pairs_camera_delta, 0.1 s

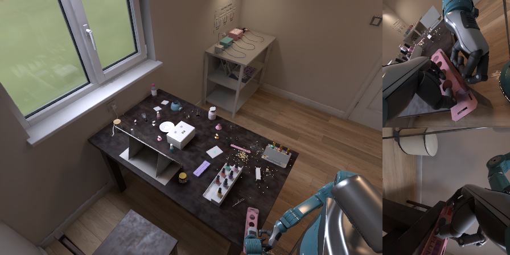R 354 604 1234, -74 31 60, -26 69 -68, 23, tips 16 21 107, 16 73 108, 6 43 74. L 312 596 1218, -1 71 70, -26 68 -69, 15, tips 17 -25 106, 17 -68 107, 6 -44 74. Base. Camera 2058, 0 -71 -71

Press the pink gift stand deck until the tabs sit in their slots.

R: position x=+0 y=+0 z=+0 grip=+1 thumb thumb_x=+0 thumb_y=+0 thumb_z=+0 index index_x=+0 index_y=+0 index_z=-1 middle middle_x=+0 middle_y=+0 middle_z=+0 | L: position x=+1 y=+4 z=+2 rotation rx=-0.6 ry=+0.0 rz=+0.0 grip=+2 thumb thumb_x=+0 thumb_y=+0 thumb_z=+0 index index_x=-1 index_y=-4 index_z=+3 middle middle_x=+0 middle_y=+0 middle_z=-1 | base forward=+0 left=+0 turn_left=+0.0
